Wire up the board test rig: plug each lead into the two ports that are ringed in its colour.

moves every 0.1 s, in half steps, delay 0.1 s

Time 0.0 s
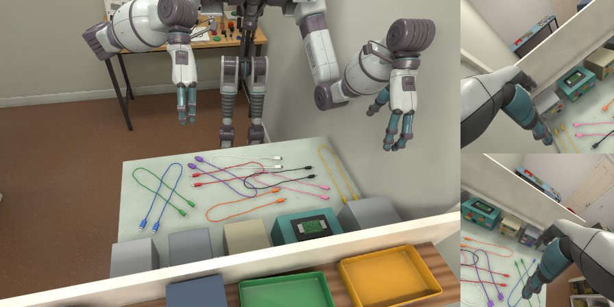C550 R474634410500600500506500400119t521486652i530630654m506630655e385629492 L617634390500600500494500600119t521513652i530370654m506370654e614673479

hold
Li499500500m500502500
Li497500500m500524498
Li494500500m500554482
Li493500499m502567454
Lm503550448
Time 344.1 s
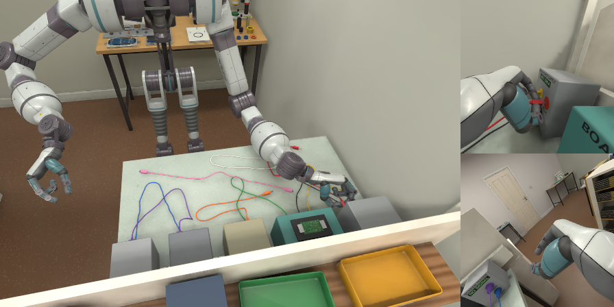C550 R366698365566544439432500427012t522535653i523580655m508555593e278661506 L615717372547562438412536469000t523457632i529431636m509444578e523708504

Lt504485493i502514491
Lt505483492i503516490
Lt505481491i504518489
Lt505479490i504519488
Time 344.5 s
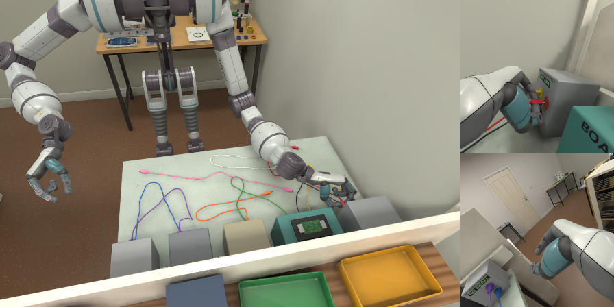C550 R366698365566544439432500427012t522535653i523580655m508555593e278661506 L615717372547562438412536469000t523457632i527431635m509444578e523708504

L501500496t506478489i505520487
L501502492t506477488i505521486
L500502487
L501502485
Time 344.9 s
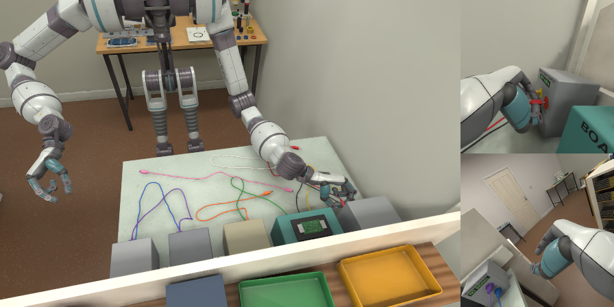C550 R366698366566544439432500427012t522535653i523580655m508555593e278661506 L615718371547562438412536469000t523457632i527431635m509444578e523708504

L501502485
L501502485
L502500484
L503500482
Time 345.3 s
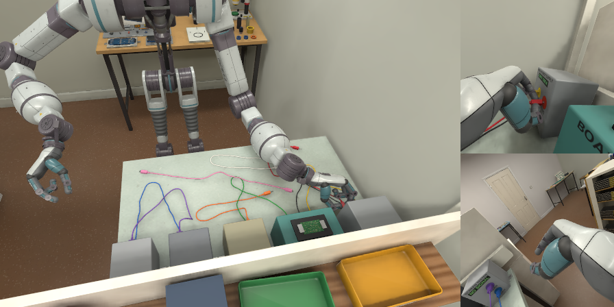C550 R366698366566544439432500427012t522535653i523580655m508555593e278661506 L615718370547562438412536469000t522456632i527431635m509444578e523708502

L503500482
L503502480t506478489
L504502478
L504502478502500501500
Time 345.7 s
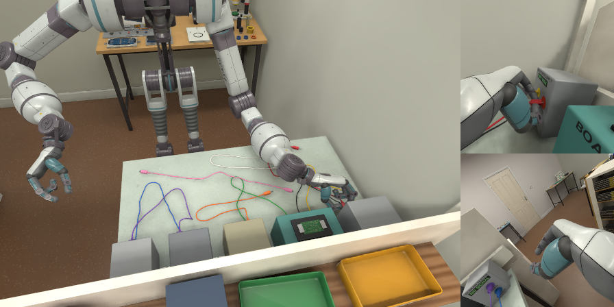C550 R366697366566544439432500427012t522535653i523580655m508555593e278661506 L615718370547562437412535469000t521456632i527431635m509444578e523707501

L504502478
L505502476
hold
hold
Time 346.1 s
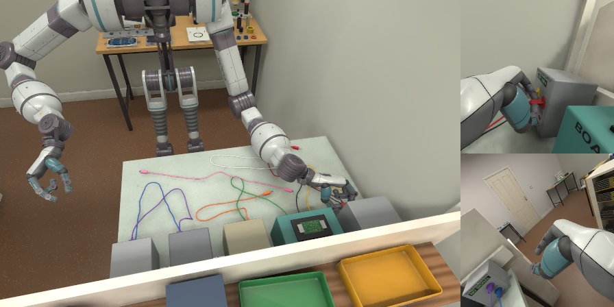C550 R366697366566544438432500427012t522535653i523580655m508555593e278661506 L615718369547562438412535469000t521456631i527431635m509444578e523707501

hold
hold
hold
L500502487
L501502492
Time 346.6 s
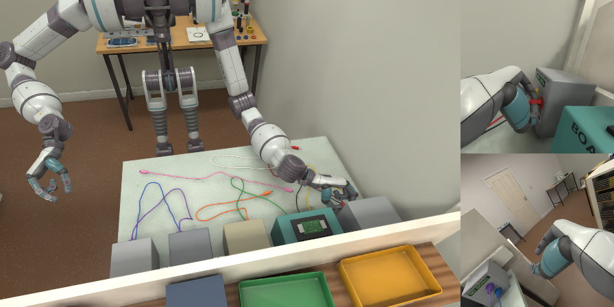C550 R366697366566544438432500427012t522535653i523580655m508555593e278661506 L616717368547562438412535468000t520456631i527431635m509444578e523707500

L500502496
L499502497t505484492i503517490
L499502497t501494498i501506497
Lt499500500i499500500
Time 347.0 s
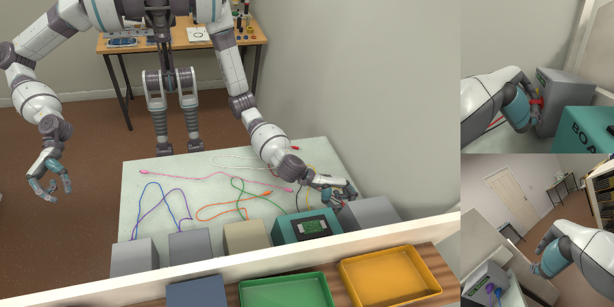C550 R366698366566544438432500427012t522535653i523580655m508555593e278661506 L616717369547563438412535469000t521456632i528431635m509444578e523707500

Lt499501500i499500500
Lt500501500i500500499
Lt500501500i500500499
Lt500503500i499498500
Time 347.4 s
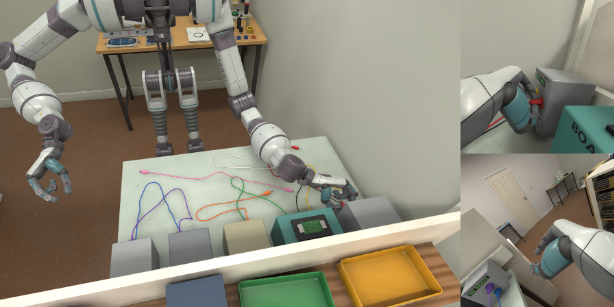C550 R366698366566544439432500427012t522535653i523580655m508555593e278661506 L615717369547563438412535469001t520458632i527429635m509444578e523707500

Lt500504500i499497500
Lt500504500i499497500
Lt500501500i499497500
Lt502499500i500498500m500501504
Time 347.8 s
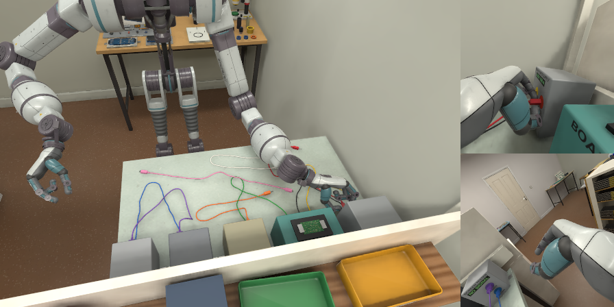C550 R366698365566544439432500427012t522535653i523580655m508555593e278661506 L615718368547563438412535469006t520462632i527425635m509444578e523707500

Lt503498501i500498500m500501509
Lt503499501m500500509
Lm500500511
Lm499500512
Lt501500500
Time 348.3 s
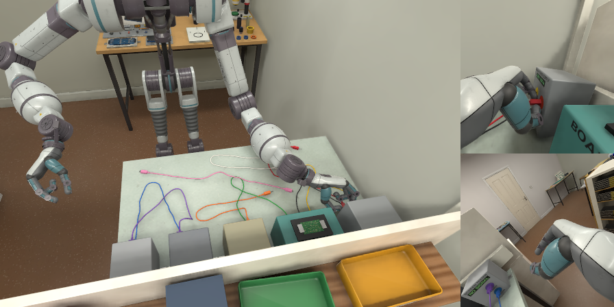C550 R366698365566544439432500427012t522535653i523580655m508555593e278661506 L615717369547563438412535469005t523460633i527424635m509445586e523707500

L505502504m499498510e508500507
L504504512e509502516
L503504520
L500504528m500499504
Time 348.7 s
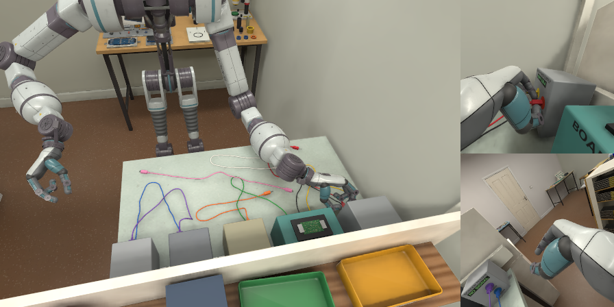C550 R366698365566544439432500427012t522535653i523580655m508555593e278661506 L615717370547563438412536469005t524460633i527423635m508446595e523708502

L499502525
hold
Lm500501498
hold
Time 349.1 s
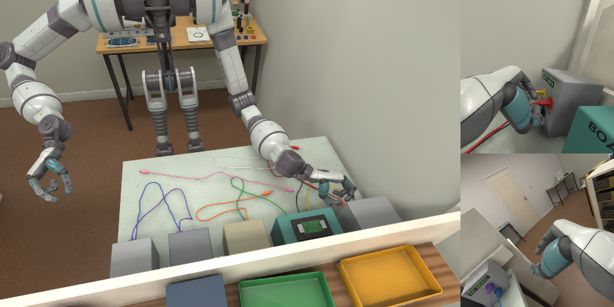C550 R366698366566544439432500427012t522535653i523580655m508555593e278661506 L615717374547563438412535469005t524460633i527423635m508445599e523709506

Lt501497500i500503500m500500494
Lt500495500i500505500
hold
Li500504500
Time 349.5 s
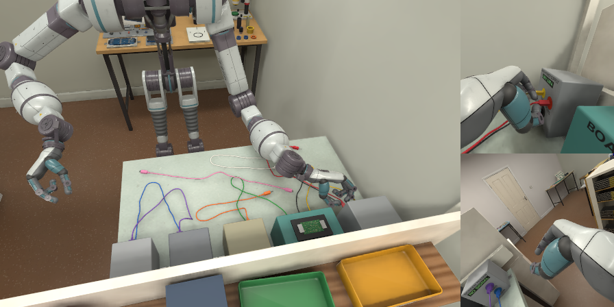C550 R366698365566544439432500427012t522535653i523580655m508555593e278661506 L615717374547563438412535469002t524458633i527426635m508445594e523709506

Lt501497498i501504498m500500499
Lt502490494i502510494m501500496
Lt503483490i503515490
Lt503485492i503513492m500500496
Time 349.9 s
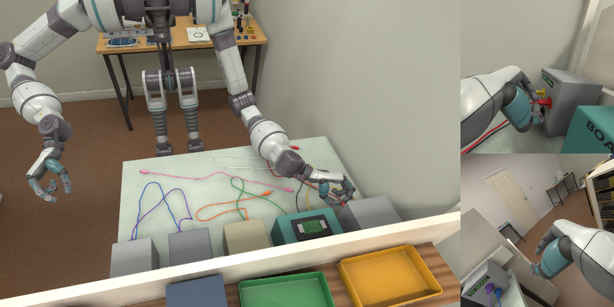C550 R366698365566544439432500427012t522535653i523580655m508555593e278661506 L614717374547563438412536469000t524456632i527430634m508445592e523709506

Lt502484493i502514493m500500496
Lm500500496
Lt502485493i498512493m500500496
Lt502487493i497511493m500500496
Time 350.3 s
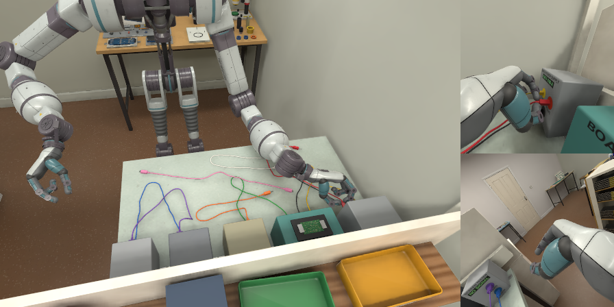C550 R366698365566544439432500427012t522535653i523580655m508555593e278661506 L614717374547563438412536469000t524456633i533431635m509445586e523709506

Lt502489494i496509494m500500496
Lt503492496i498507496m500500496
L501500498t503493496i499505497m500500497
L500500494i501504498m500499497
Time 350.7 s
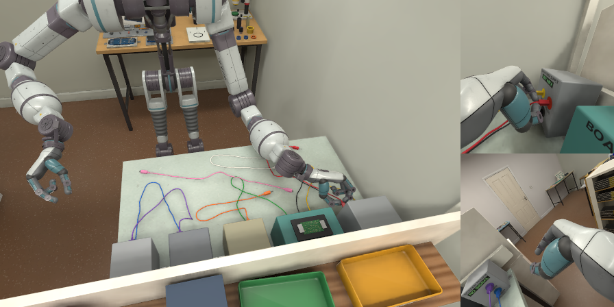C550 R366698365566544439432500427012t522535653i523580655m508555593e278661506 L614717374547563438412536469000t523456633i527431634m509445581e523709506

L500498489t503494497
L499498487t503493497
L500498487t502492496i501506497
L500500487t502491496i501508496
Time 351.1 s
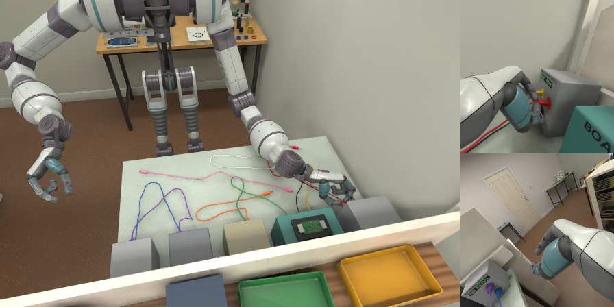C550 R366698366566544439432500427012t522535653i523580655m508555593e278661506 L614717373547563438412536469000t524456633i527430635m509444578e523709505

Lt502490495
L500500487t503489495i502510495
hold
L502500488i502511494
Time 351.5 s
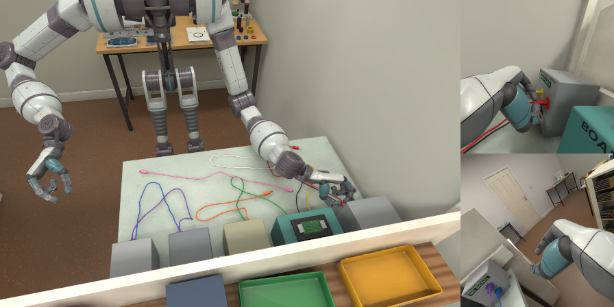C550 R366697366566544439432500427012t522535653i523580655m508555593e278661506 L614717373547563438412536469000t523455632i527429635m509444578e522708504

L502500488
hold
hold
L501500492
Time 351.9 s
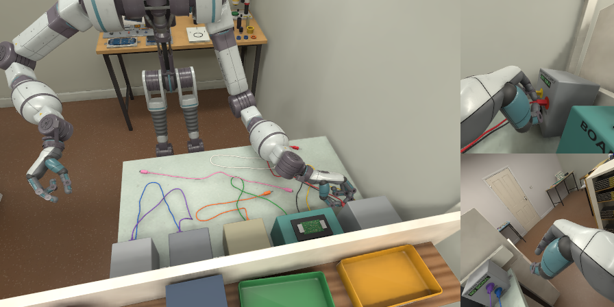C550 R366697366566544439432500427012t522535653i523580655m508555593e278661506 L614717372547562438412536469000t523455632i527429635m509444578e522708504

L502500494
L501500498
L500500500t503492497i502509496
Lt501497499i501503499
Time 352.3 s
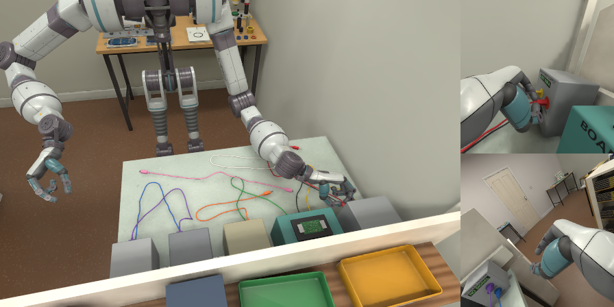C550 R366698365566544438432500427012t522535653i523580655m508555593e278661506 L614717372547562438412536469000t523455632i527429635m509444578e522709504

Lt499500500i500499500
Lt499501500
hold
Lt500502500i499499500
Lt500504500i499496500
Lt501507501i499493500m500501504
Lm500501507
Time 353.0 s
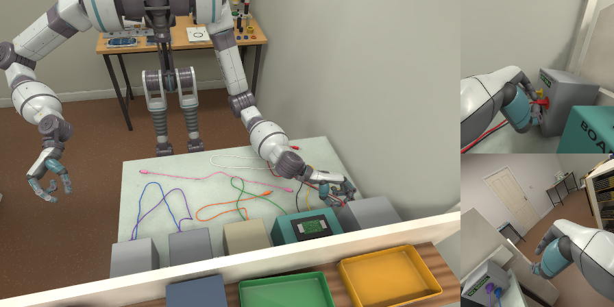C550 R366698365566544439432500427012t522535653i523580655m508555593e278661506 L614717372547563438412535469001t523458632i527427635m509444578e522709504

Lt501502500m500500507
Lt501500500i500499500m500500508
L500500500m500500507
Li500501500m500501506
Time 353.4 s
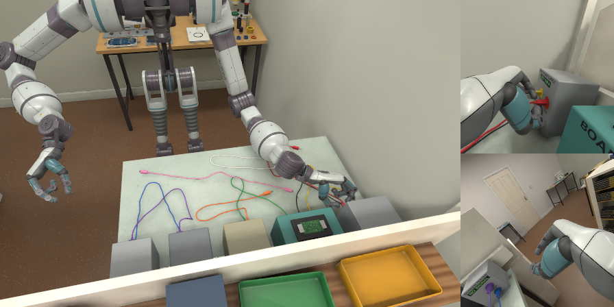C550 R366698365566544439432500427012t522535653i523580655m508555593e278661506 L614717372547563438412535469008t524462633i526421635m509445586e522709504

hold
Lm500500502
hold
L497490507t500502500i500498500
L495472519
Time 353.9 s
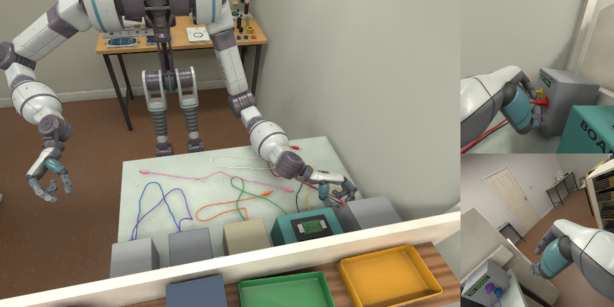C550 R366698365566544439432500427012t522535653i523580655m508555593e278661506 L614717372547563438412535469008t524462633i526422635m509446593e522709504

L490456533499496502500
L485448539500488504500e488508510
L473460539504480506500e474506495
L457478529505474508500e480502486
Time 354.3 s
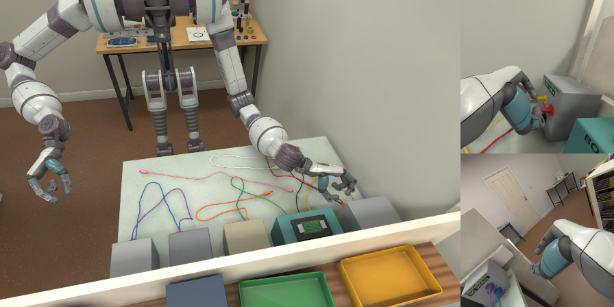C550 R366698365566544439432500427012t522535653i523580655m508555593e278661506 L612710378548563439412534466010t524464633i526420635m509446593e521710507

L442496519505472510500e494496483
L435506514503470510500e501494479
L436510510503470510500e498492471
L435512508503470510500e492490463
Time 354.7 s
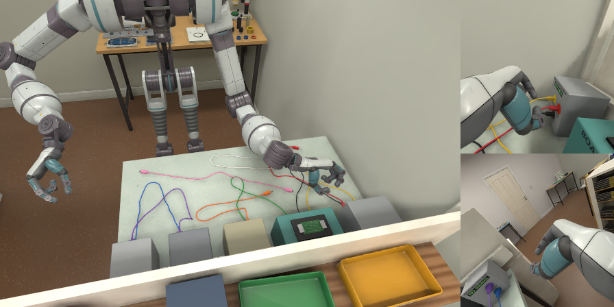C550 R366698365566544439432500427012t522535653i523580655m508555593e278661506 L602707384554568450418530451010t524464633i526420635m509446593e519710505

L436512506502468511500e476492455
L436514506502468511500
L436516506502470511500
L434514505500470511500
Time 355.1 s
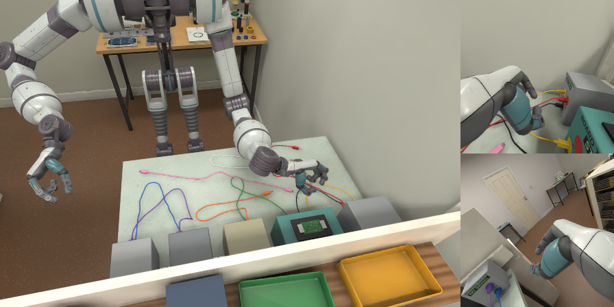C550 R366698365566544439432500427012t522535653i523580655m508555593e278661506 L590710386558572462428524435010t524464633i526420635m509446593e514709497

L435514508498468510500
L436514506498468512500
L438514507498468512500
L436514506498468512500e452486457
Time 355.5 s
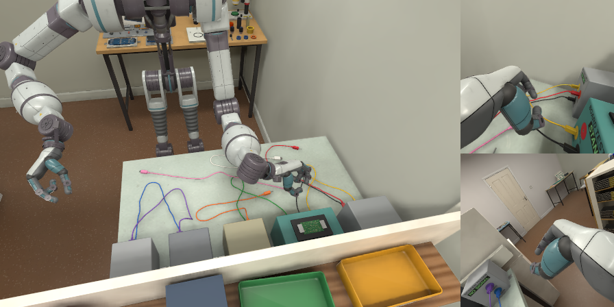C550 R366698365566544439432500427012t522535653i523580655m508555593e278661506 L577713388560576473441519421010t524464633i526420635m509446593e502708489

L435516508496468509500e456486462
L437516508496470509500
L438514507495470509500e429482461
L440518507495468509500e405476456
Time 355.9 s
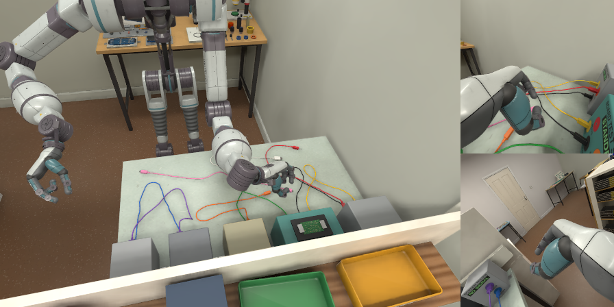C550 R366698365566544439432500427012t522535653i523580655m508555593e278661506 L564716390559579483458512410010t524464633i526420635m509446593e493705481

L438522507493468508500e398470453
L440526507493468508500e405466458
L444530507493468508500e416466462
L449534506492470505500e429466467
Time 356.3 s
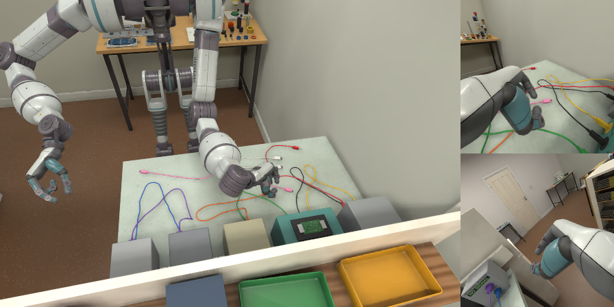C550 R366698365566544439432500427012t522535653i523580655m508555593e278661506 L552720392557582491477505403010t524464633i526420635m509446593e474700473

L452540508494476504500e448476480
L461536507497486503500e468488494
L474530505499494502500e486500503
L489516502
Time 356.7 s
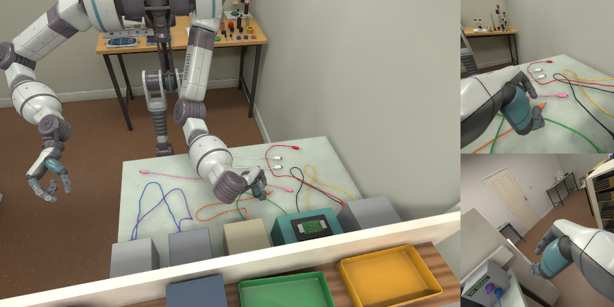C550 R366698365566544439432500427012t522535653i523580655m508555593e278661506 L542728394555584497493501400010t524464633i526420635m509446593e463695469

L496506500
hold
hold
hold
L513506499500498500500
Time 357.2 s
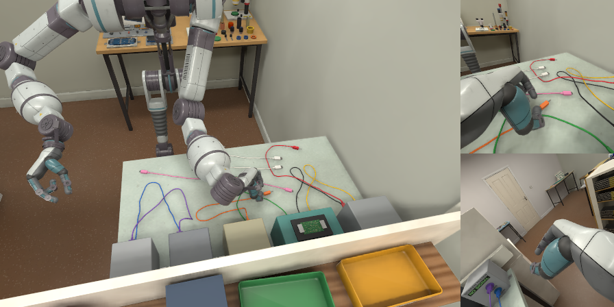C550 R366698365566544439432500427012t522535653i523580655m508555593e278661506 L540730394555584497494500400010t524464633i526420635m509446593e462696469

L526514499500496500500e527504495
L532522501e535506498
L525528501499498502500e533508504
L513526500e524506505
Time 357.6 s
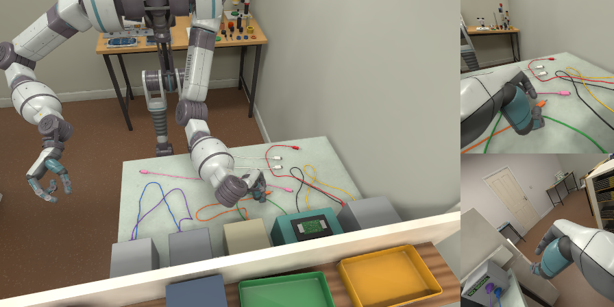C550 R366698365566544439432500427012t522535653i523580655m508555593e278661506 L544733394555584498496501400010t524464633i526420635m509446593e466696469

L506524502e518506504
L500516500500500500500e507504503
Le504502501
hold
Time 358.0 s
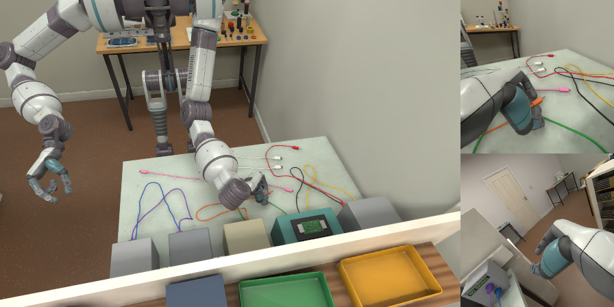C550 R366698365566544439432500427012t522535653i523580655m508555593e278661506 L546737394554584498496500400010t524464633i526420635m509446593e470697469

Lt499499501i500502500
Lt499495501i500505500
hold
Li501505500
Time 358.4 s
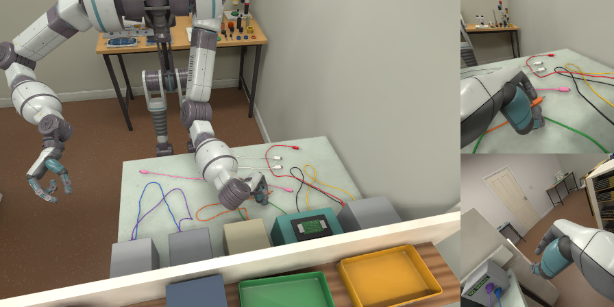C550 R366698365566544439432500427012t522535653i523580655m508555593e278661506 L546737394554584498496500400008t525463633i526422635m509446593e470697469

Li500505500
Lt499497500i501505500
Li501505500
Lt499499499i500502499
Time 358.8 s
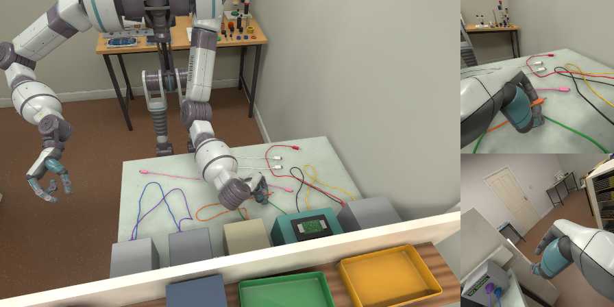C550 R366698365566544439432500427012t522535653i523580655m508555593e278661506 L546737394554584498496500400002t525460634i527427636m509446593e470697469

Lt500496498i501504498m500500498
Lt500493497i501507496m500501496
Lt500492497
Lm500500496
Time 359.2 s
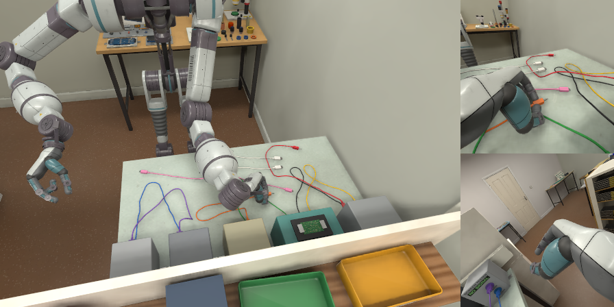C550 R366698365566544439432500427012t522535653i523580655m508555593e278661506 L546737394554584498496500400001t525459633i527430635m509446591e470697469

Li501506497m500500496
Lm500500496
Lm500500496
Lt500493498m500500496
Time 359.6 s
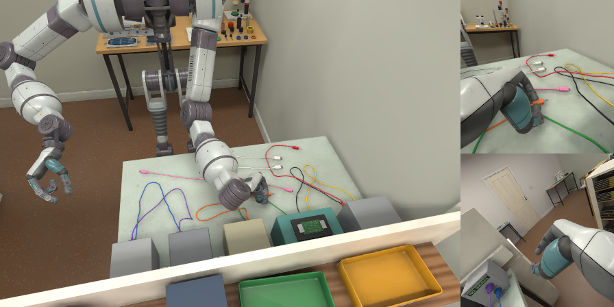C550 R366698365566544439432500427012t522535653i523580655m508555593e278661506 L546737394554584498496500400000t525458632i527430635m509446586e470697469

L499492502t500488495i502511494
L501472503t502481491i504517490m500499497e485494494
L502458501500508500500t502480490i504518489e486500503
L504452495500522500500t503485493i503515491m500499497e502516524
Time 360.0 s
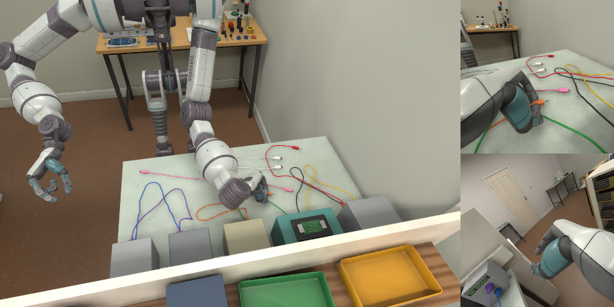C550 R366698365566544439432500427012t522535653i523580655m508555593e278661506 L546735394554584498496500400000t523457632i527430635m509446582e469697469

L508460495500534500500t503486494i503514492m500499497e528534545
L514464490500540500500t504484493i503516491e549538551
L518468485500540500500t503487494i500514492e567536551
L520470482500542500500t503484493i502516490e579532547
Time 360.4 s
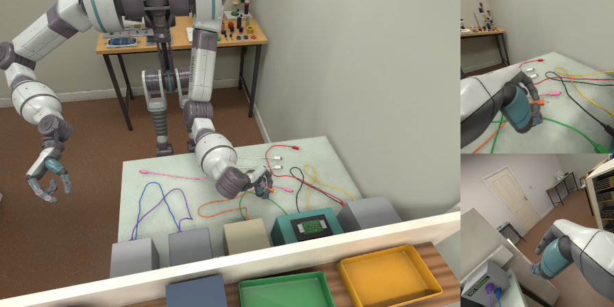C550 R366698365566544439432500427012t522535653i523580655m508555593e278661506 L548726392552584487477500403000t523456632i528430636m509444578e473702476

L520474480501542503500t504482491i504518488e588528546
L523476479501542503500t504480490i504520487e589520542
L525476478499540502500t504480489i502521486e572514536
L525478478499540502500i504521486e552510532
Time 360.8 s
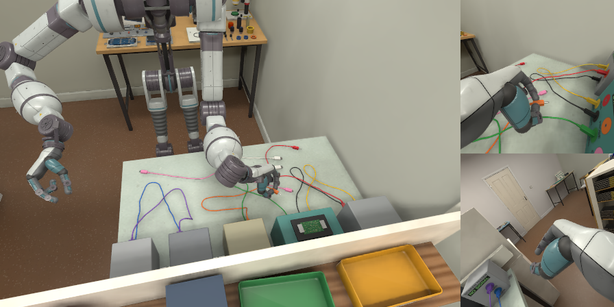C550 R366698365566544439432500427012t522535653i523580655m508555593e278661506 L552720388546585474450500413000t522456632i528430636m509444578e489707485

L524480475499542502500e543508529
L525480473499542502500e543506527
L528484472499542502500
L528486470499540502500
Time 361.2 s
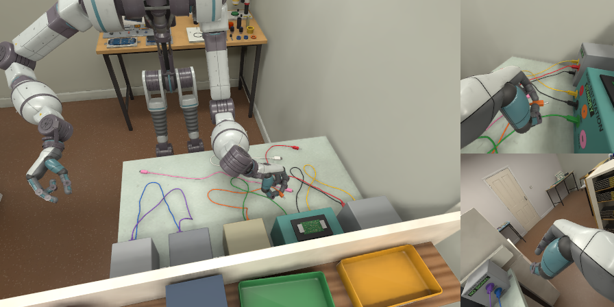C550 R366698365566544439432500427012t522535653i523580655m508555593e278661506 L556716382537585462428500430000t521456632i527430637m509444578e499709490

L526490469500540500500
L525492467500542500500
L522498465499540502500e559496524
L520504463499538502500e579488523
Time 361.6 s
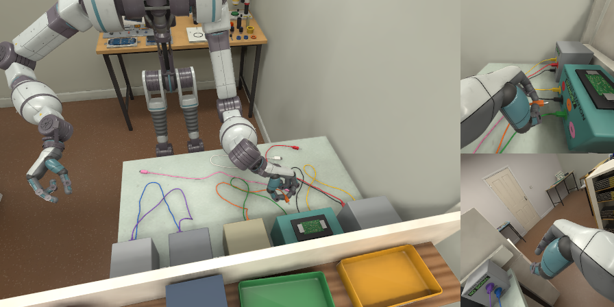C550 R366698365566544439432500427012t522535653i523580655m508555593e278661506 L561714376524586455412500453000t521456632i527430637m509444578e508709495

L518512464499530502500e571486516
L515516465499518502500e539488498
L509512471e511492489
L504506482
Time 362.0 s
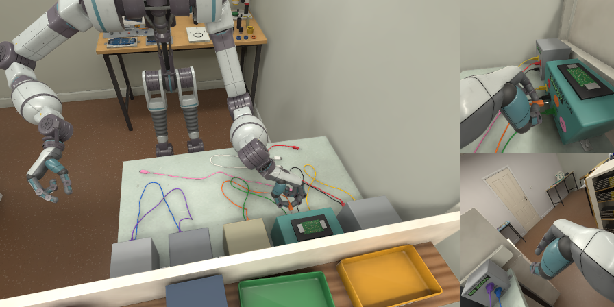C550 R367698366566544439432500427012t522535653i523580655m508555593e278661506 L564716368514586451404500472000t521456632i527430637m509444578e520707497

Lt506481491i504520487
Lt506485493i504516490m500499499
Lt505489495i503513492m500499498
Lt504491496i502511494m500500499
